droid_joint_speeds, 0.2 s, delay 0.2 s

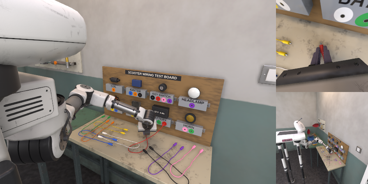R joints -38 92 110 103 -52 -76 -105, 832 -36 25, 50 27 -82, 49 -87 1, 12. Torso joints 630. Base. Camera 84 -361 563, 84 44 -30, 47 -88 3

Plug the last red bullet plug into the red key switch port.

[-0.31, 0.37, -0.33, 0.47, -0.33, 0.04, 0.37, 1.00, -0.001, 0.000, 0.000, 0.00]
